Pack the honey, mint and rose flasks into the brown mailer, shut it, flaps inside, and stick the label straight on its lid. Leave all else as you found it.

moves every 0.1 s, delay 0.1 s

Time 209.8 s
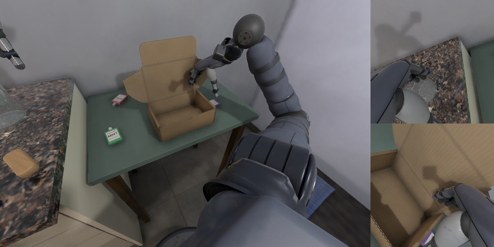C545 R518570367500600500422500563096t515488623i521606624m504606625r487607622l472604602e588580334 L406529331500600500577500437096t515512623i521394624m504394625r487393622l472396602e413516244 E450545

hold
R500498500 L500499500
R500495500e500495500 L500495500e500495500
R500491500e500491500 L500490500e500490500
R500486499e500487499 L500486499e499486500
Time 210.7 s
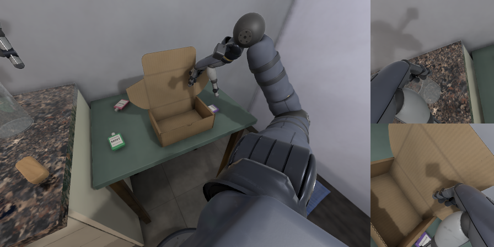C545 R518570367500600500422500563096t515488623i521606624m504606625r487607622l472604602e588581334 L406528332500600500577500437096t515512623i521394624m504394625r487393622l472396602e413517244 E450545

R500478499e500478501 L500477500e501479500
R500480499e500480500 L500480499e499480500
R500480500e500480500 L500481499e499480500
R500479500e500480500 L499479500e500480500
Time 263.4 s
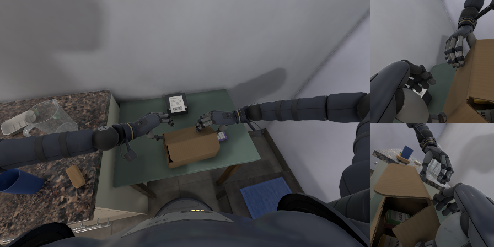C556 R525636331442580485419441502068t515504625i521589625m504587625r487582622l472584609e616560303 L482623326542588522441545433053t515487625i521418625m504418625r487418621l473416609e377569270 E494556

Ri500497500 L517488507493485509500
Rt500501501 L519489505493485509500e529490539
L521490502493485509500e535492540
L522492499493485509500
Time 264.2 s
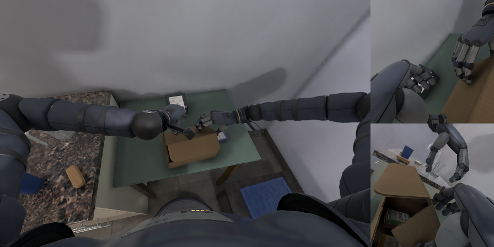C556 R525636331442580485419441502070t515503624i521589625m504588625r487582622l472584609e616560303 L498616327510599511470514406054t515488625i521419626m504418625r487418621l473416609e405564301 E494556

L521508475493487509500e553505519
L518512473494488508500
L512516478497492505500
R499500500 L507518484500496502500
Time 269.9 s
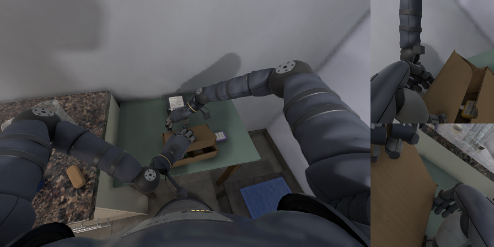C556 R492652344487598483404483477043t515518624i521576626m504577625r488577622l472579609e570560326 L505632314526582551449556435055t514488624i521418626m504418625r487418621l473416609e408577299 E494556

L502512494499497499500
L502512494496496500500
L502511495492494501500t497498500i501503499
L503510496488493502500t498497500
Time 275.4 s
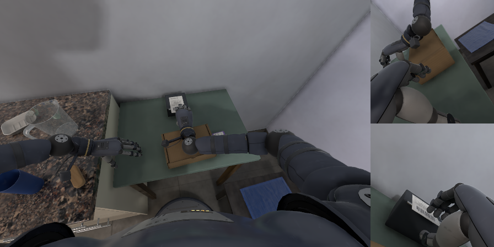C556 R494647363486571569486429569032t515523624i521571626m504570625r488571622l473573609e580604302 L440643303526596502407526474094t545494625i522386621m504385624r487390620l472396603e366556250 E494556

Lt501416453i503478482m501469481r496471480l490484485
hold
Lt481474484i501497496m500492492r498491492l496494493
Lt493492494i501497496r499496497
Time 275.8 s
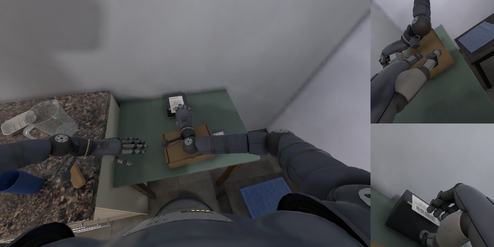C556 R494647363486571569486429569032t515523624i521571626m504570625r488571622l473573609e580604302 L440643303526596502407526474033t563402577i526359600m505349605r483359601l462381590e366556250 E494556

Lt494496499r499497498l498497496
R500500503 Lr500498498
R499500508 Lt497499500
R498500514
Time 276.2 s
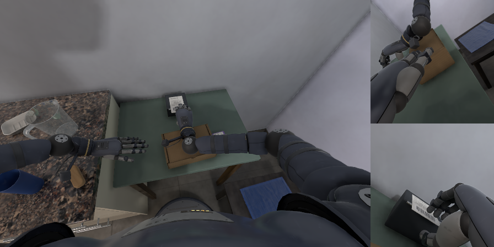C556 R494647365486571569486429569032t515523624i521571626m504570625r488571622l473573609e580604302 L440643303526596502407526474030t556396575i527356597m504346602r482355598l461381589e366556250 E494556

R496500518t500502500i500496500m500497500r500497500l500498500e492495507
R497499517t500505500i500494500m500495500r500494500l500495500
R498497512i500494500m500495500r500494500
R499498505t500504500i500493500m500495500r500494500l500495500
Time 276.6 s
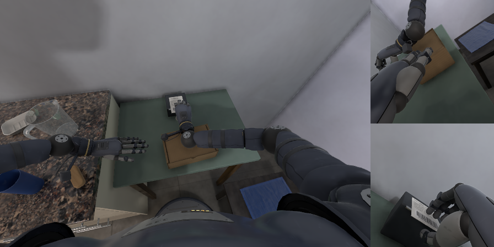C556 R493647371486571569486429569025t515526624i521566626m504567626r488567622l472570609e577602305 L440644303526596502407526474030t556396574i527356596m504346602r482355597l461380589e367556250 E494556

Rt499504500i500494500m500495500r500494500l500495500
Rt499504500i500493500m500495500r500494500l500495500
Rt500504500i500493500m500494500r500494500l500494500
Rt500504500i500493499m500495499r500494499l500494500
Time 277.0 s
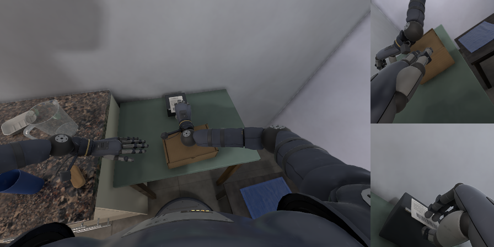C556 R492646372486571569486429569013t515531624i521558626m504560626r488559622l473564609e577602305 L440644303526596502407526474030t556396574i527356596m504346602r482355597l461380589e366556250 E494556

Rt500504500i500493499m500494499r500494499l500494500
Rt500504500m500495500r500494500l500494500
Rt500505500i500499500l500494500
Rt500504500m500496500
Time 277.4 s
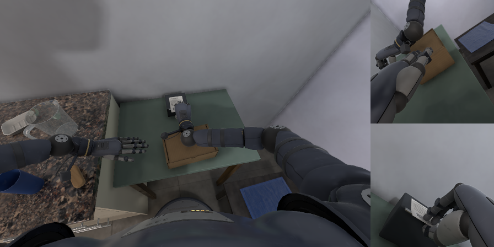C556 R492646372486570569486429569005t515534625i522553626m504554625r487552622l472556610e577602305 L440644303526596502407526474030t556396574i527356596m504346602r482355597l461380589e366556250 E494556

R500501501t501505498i499495498m500500499r500496500l500494500
Rt501508497i499493498m500499498
Rr500498499
Rt501509498m500498500r501497499
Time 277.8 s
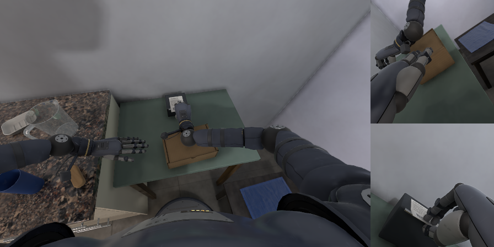C556 R492646372486570570486429569002t515535624i521552626m504553624r487550623l472550610e577602305 L440644303526596502407526474030t556396574i527356596m504346602r482355597l461380589e366556250 E494556

R500499501t501509498i499494498
R500496501t501510498i499493498m500498500r501497498
R500490503t501510497i499492497m500498499r500496498
R500483504t501510497i499491497m500497499
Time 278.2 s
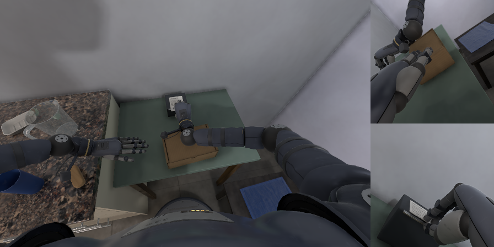C556 R492644372486571569486429569000t515538624i521551626m504552625r488550622l472549610e577602305 L440644303526596502407526474030t556396574i527356596m504346602r482355597l461380589e366556250 E494556

R499477505t501510497e503490508
R499474507i500492497e502488510
R498472510m500497499e502487509
R498471512e501487509
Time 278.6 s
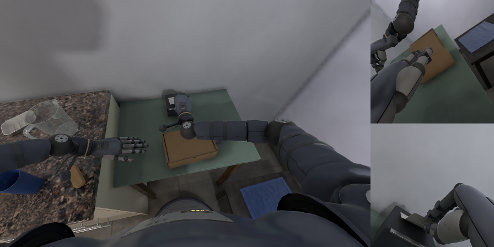C556 R492634375486571569486429569000t515539624i521550625m504552625r487546621l472549610e579598308 L440643303526596502407526474030t556396574i527356596m504346602r482355597l461380589e366555250 E494556

R498469511499499500500m500496498e503485509
R499468507499497500500e507483509
R501473501499492500500
R502482495498487500500
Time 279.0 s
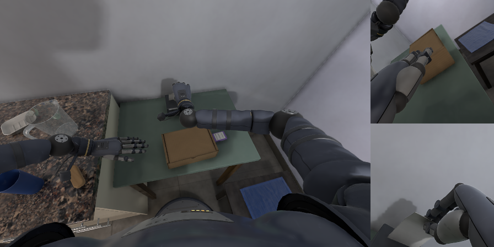C556 R491621379483571568483430569000t515539624i521550625m504551625r487546621l472549610e581591312 L440643303526596502407526474030t556396574i527356596m504346602r482355597l461380589e367555250 E494556

R503489489498484500500
R504494485498482500500
R505498482499481500500
R505498481499481500500e527486492
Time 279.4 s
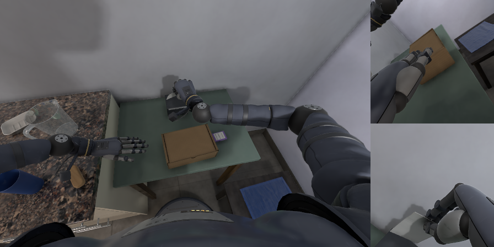C556 R491617374468573560466432565000t515539624i521550625m504551625r487546621l472549610e592585311 L440643303526596502407526474030t556396574i527356596m504346602r482355597l461380589e366555250 E494556

R505499480499481500500e525486491
R506500479499481500500e523490489
R506501479500481500500e522495487
R506501478500481501500e519499486
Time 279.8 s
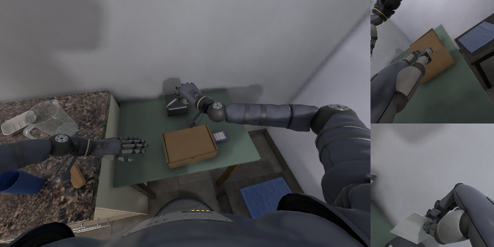C556 R493616364452574548449433553000t515539624i521550625m504551625r487546621l472549610e603579307 L440643303526596502407526474030t556396574i527356596m504346602r482355597l461380589e366555250 E494556

R506501478500481501500
R507502477499481501500
R508502478499481501500
R508502478500481501500
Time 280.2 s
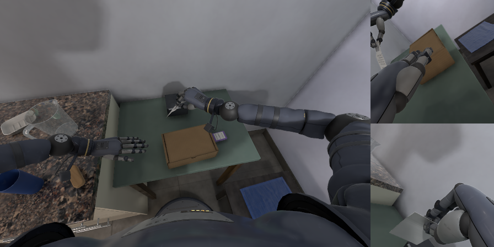C556 R496617354440573532437432537000t515539624i521550625m504551625r487546621l472549610e611580300 L440643303526596502407526474030t556396574i527356596m504346602r482355597l461380589e366555249 E494556

R508502477501481501500
R508503477500481501500
R508503477500481501500
R507502477500481501500t500509497m500496497
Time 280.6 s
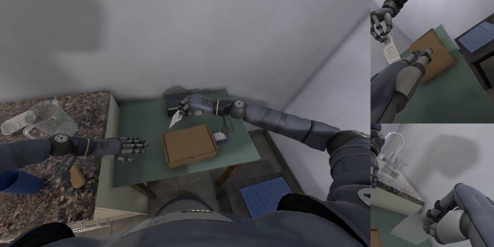C556 R499618343433573514430431517000t515539624i521550625m504551625r487546621l472549610e614588292 L440643303526596502407526474030t556396574i527356596m504346602r482355597l461380589e366555250 E494556

R507502478500481501500
R508502478501481501500
R508503478501482501500
R507503479500482501500
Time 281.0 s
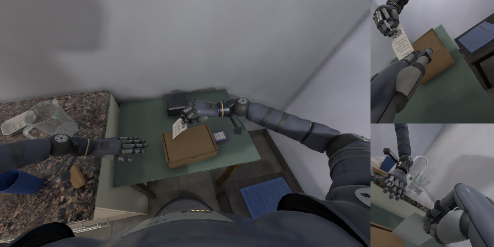C556 R503619332430571495429430496000t515539624i521550625m504551624r487546621l472549610e614590290 L440643303526596502407526474030t556396574i527356596m504346602r482355597l461380589e366555249 E494556

R506502483500485500500
R504502488501489500500
R502501493500493500500
hold
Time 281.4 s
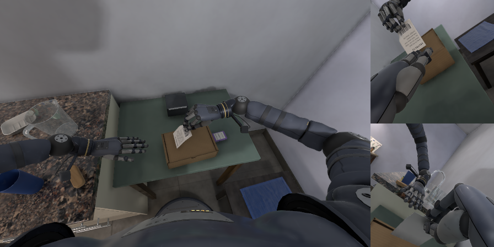C556 R505620325432571482432429481000t515539624i521550625m504551624r487546621l472549610e613590292 L440643303526596502407526474030t556396574i527356596m504346602r482355597l461380589e366555249 E494556

R500500500500500500500
hold
hold
R500503499499501500500
R501506499498501500500
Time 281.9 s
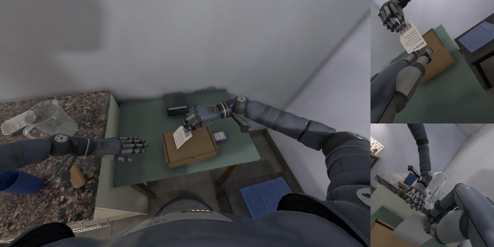C556 R505620325432571481432429481000t515539624i521550625m504551624r487546621l472549610e612590292 L440643303526596502407526474030t556396574i527356596m504346602r482355597l461380589e366555250 E494556

R503509499498501499500 L502500500
R505512499498502499500 L506501501
R507513500 L518503505
R510512502499500500500 L533504509
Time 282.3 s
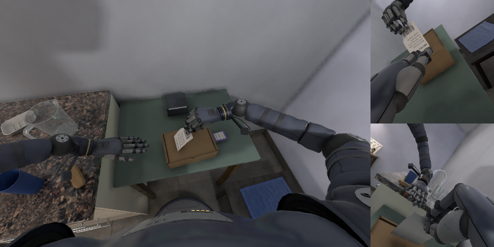C556 R507624325432571480431430485000t515539624i521550625m504551624r487546621l472549610e613591291 L441643303526596502407526474030t556396574i527356596m504346602r482355597l461380589e367556250 E494556

R512512504 L544506512
R512514504 L550507513
R512516503 L551507513
R511516503 L548508512
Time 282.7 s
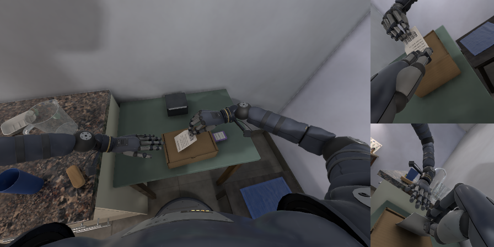C556 R511629326432571480431429485000t515539624i521550625m504551624r487546621l472549610e613592289 L459646308526596502407526474030t556396574i527356596m504346602r482355597l461380589e373558267 E494556

R509516502 L538511510
R507517502t499507498i499494498m501496498 L526514507
R505516501t500503499i500498499m500498499 L516516504
R504513501t500499500i500501500m500501500r500501500 L509517502
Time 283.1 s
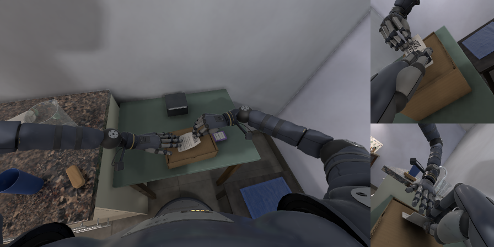C556 R515637327432571480431429485000t515539624i521550625m504551624r487546621l472549610e612594288 L476651313526597501407526474030t556396574i527356596m504346602r482355597l461380589e383562283 E494556

R503508500t500498500i500505501m500502500r500502500l500502500 L504515501
Rt500498499i500506501m500504500r500503500l500504500 L502512500
Rt500497500i500505501m500505500r500504500l500505500 L500507499
Rt500493500i500513500m500508500r500513501l500511500 L499504499m500501501l500498497
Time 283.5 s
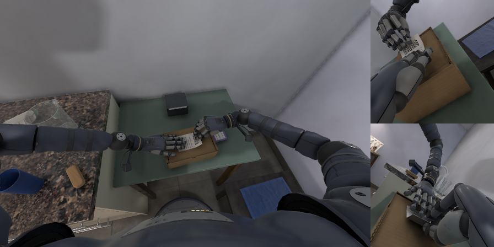C556 R517640327432571480431429485000t514536624i521550625m504553624r487548621l473551610e611596288 L479657314527596502407526475031t556396574i527356596m504345600r483354596l460380589e386569284 E494556

Rt501492500m500507501r500511500 Lm500502502r500502502l500498497
Rt501493500i500508499r500509500l500505499 Ll500498497
Ri500504500m500502501r500505500l500505500 Lm500503504r500503503l500498496
R503499501t501495500i500504500m500504501r500505501l500507500 Lm500504504r500503504
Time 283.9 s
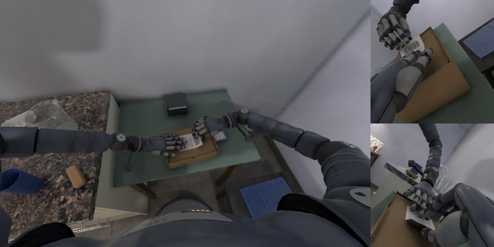C556 R517641327432571480431429485019t514527624i521561625m504561625r487560621l473561609e611596288 L479658314527596503407527475031t556396574i527356596m504345599r483354595l461379587e386570283 E494556

R506499502 Lm500504505l499497496
R511498504t501496500 Lm500504505l499497496
R516497505t501497500r500501500 Lm500505505r499504504l499497496
R522496506501500499500 Lm500505505l500498498
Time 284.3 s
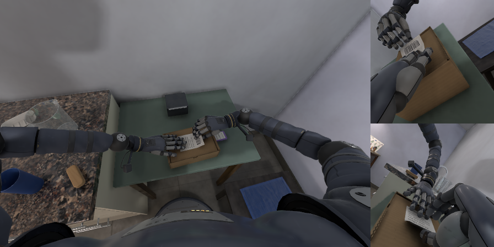C556 R519640328432571480431429485026t515524624i521565625m504565626r487565622l473568609e612595288 L479658314528596503407527475031t556396574i527356596m504345600r483353596l460378586e386570283 E494556

R528495507502500498500t501500500 Lm500505506r499504505
R531497507503499496500t500501500 Lr500504505l500499498
R532502506504498495500t499503500 Lm500505506
R522511504503498495500t499505500 Lr500503504l500501501
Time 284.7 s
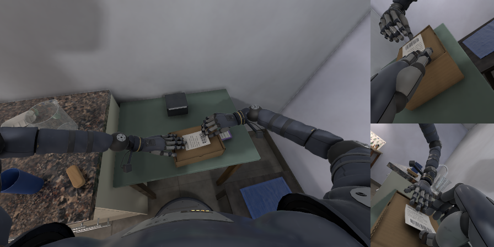C556 R529639331434573481429432483027t516523624i521565625m504565626r487566622l473568609e616591286 L479657314528596503407527475031t556396574i527356596m505345600r482354597l460376584e386570283 E494556

R510517502
R501519500 L501502500m500506506r500504504
R495519498500500499500 L504501501r501507507
R494516498t498489504 L512500503m499505505r501506505
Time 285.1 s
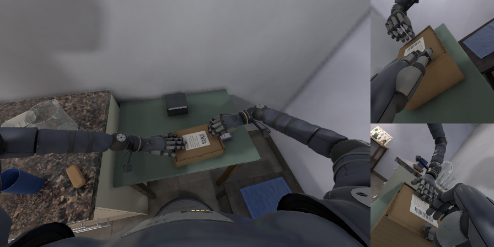C556 R536644332438576483427435480012t516538621i521565625m504565626r487566622l473568609e616591287 L479657314528596503407528475030t556396574i527356596m505346602r482355598l460377585e386570284 E494556

R495514498t498483505 L520501506r501502501
Rt497477506 L525502508m500503503r500500499
Rt497472507 L528502509m500503503r500501501
Rt497468507 L528502509m500503503
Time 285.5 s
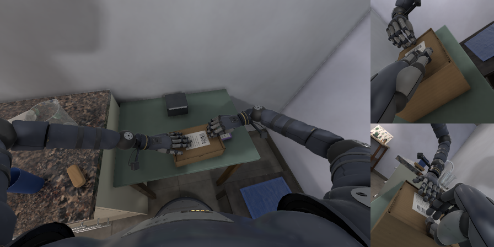C556 R535645333438577483426436480004t517545619i521565625m504565626r487566622l473568609e615592288 L487656316528596503407528474029t556396574i527356596m504349604r483358599l460377585e391569290 E494556

Rt497465507 L526502508m500502503
Rt496462506 L518504506m500502502r500501501
Rt496459506 L508505504m500501501
Rt496456505 L493506500m499501501r500501501
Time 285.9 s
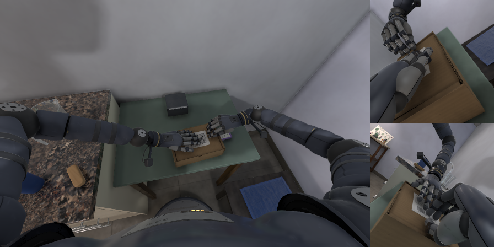C556 R535645333438576483426435479006t517544620i521565625m504565626r487566622l473568609e615592288 L497657319528596503407528475029t556396574i527356596m505348604r483358599l460377585e401569298 E494556

Rt496454504 L480505496r500501501
R499515499500500499500t496453503 L472504494m499502502
Rt496453503 L468504494r499502502
Rt496453503 L467504493r499502502
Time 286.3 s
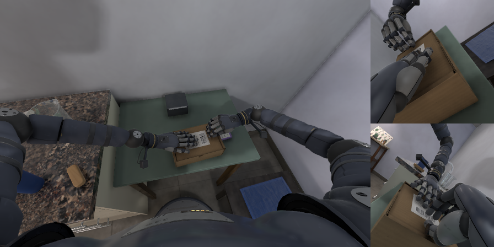C556 R535644333437576483427435479009t517541621i521565625m504565626r487566622l473568609e615592288 L491657318528596503407528475030t556396574i527356596m504346601r483355597l460377585e395570294 E494556

L467503493m500503504r499502503
L468503493r500502503
Rt497453503 L468503493m500504505r500502503
L470500494
